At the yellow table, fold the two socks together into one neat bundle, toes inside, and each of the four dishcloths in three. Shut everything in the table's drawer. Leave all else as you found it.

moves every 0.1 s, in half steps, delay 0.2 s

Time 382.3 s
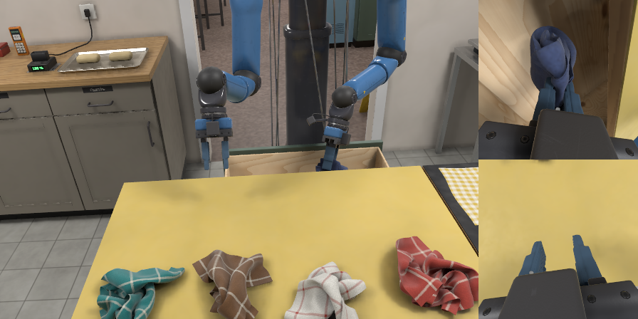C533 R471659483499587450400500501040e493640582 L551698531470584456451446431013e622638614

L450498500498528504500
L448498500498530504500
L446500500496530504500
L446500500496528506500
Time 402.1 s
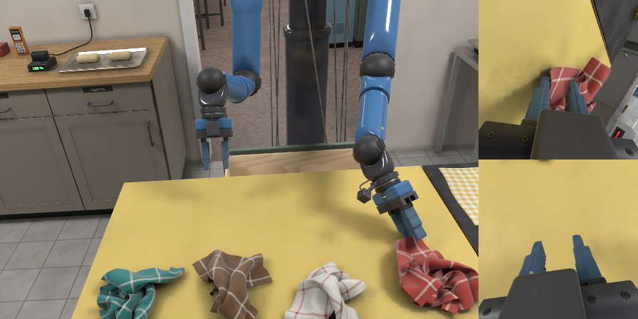C533 R471659483499587450400500501040e493640582 L588681430537567435533426442025e589620541

L500502502
L500504502500500500497
L500504502
L500502504500500500495
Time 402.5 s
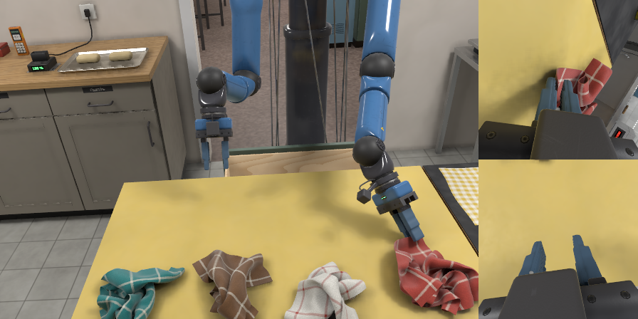C533 R471659483499587450400500501040e493640582 L588682430537567436533426442010e589621541

L498502504
hold
hold
hold
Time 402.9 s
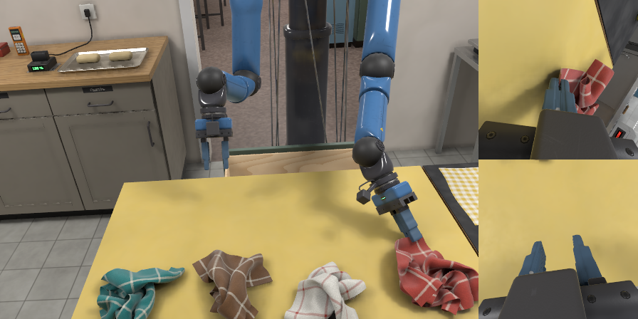C533 R471659483499587450400500501040e493640582 L587683431537567436533426442002e589621542

L500484504
L500468506
L500462508
L502462508
